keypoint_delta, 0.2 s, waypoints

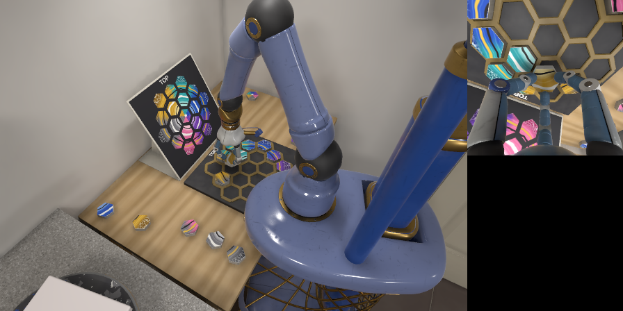R -15 820 746, 0 100 0, -54 1 -84, 34, tips 0 -24 147, 23 13 147, -22 12 147. Base. Camera 892, -1 74 67, 100 1 0

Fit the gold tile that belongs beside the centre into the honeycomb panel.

R499507494491501486509500510t500511496i484491493m515492493 B500500500
